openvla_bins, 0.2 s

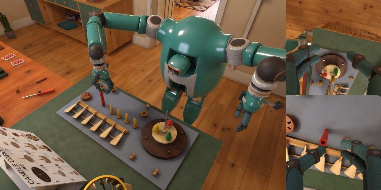R -215 -28 1039, 1 73 68, 97 17 -19, 27, tips 0 -23 145, 12 22 146, -12 21 146. L 355 96 686, -1 72 70, -43 63 -65, 50, tips 0 34 145, 12 -33 147, -12 -33 147. Base. Camera 850, 0 -72 -69

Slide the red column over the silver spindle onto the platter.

115 127 136 129 128 128 55 128 128 128 128 128 128 128 128 128 128 128 128 128 128 128 102 128 128 128 128 128 128 128 128 128 128 128 128
